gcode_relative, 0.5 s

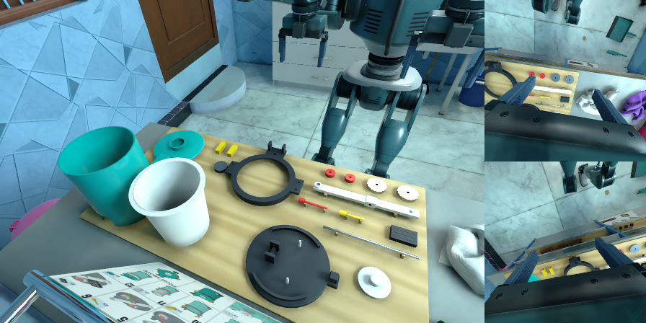R 355 -217 249, 0 0 -100, 0 100 0, 110. L 452 121 296, 0 0 -100, 0 100 0, 110. Base. Camera 1103 37 583, -59 -41 -70, -50 86 -9

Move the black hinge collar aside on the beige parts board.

M100 (base) 70.7 -75.4 1.5
